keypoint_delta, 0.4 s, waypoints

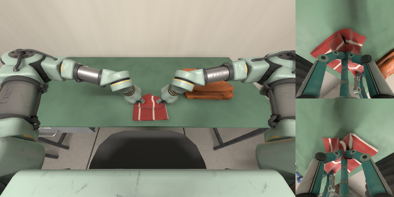R 86 472 350, -21 93 31, 0 31 -95, 5, tips 0 -13 145, 7 5 144, -10 4 144. L -53 472 350, 21 93 31, 0 -32 95, 2, tips 0 9 146, 8 -4 143, -7 -5 146. Base. Head 0 52. Camera 1363, 0 79 61, 100 0 0

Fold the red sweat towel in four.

R495472555504503508504511455t500528480i466480467m532483471 L500473555497499516496512447t500469477i470517472m537522462 B500500500 E499500
